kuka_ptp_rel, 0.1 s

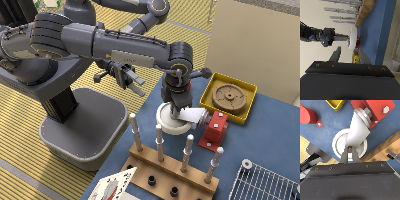R joints -8 62 13 47 -31 79 152, 643 -105 111, 0 0 -100, 76 -65 0, 12. L joints 20 96 47 121 -23 -92 13, 489 -56 86, 95 -30 0, 0 0 -100, 56. Torso joints 480. Base. Camera 803 -538 778, -30 52 -80, 89 46 -3

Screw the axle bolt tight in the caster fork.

R: PTP_REL {A1 -0.01, A2 0.00, A3 -0.04, A4 0.00, A5 0.04, A6 -0.01, A7 0.22}
R: GRIP(26.7)
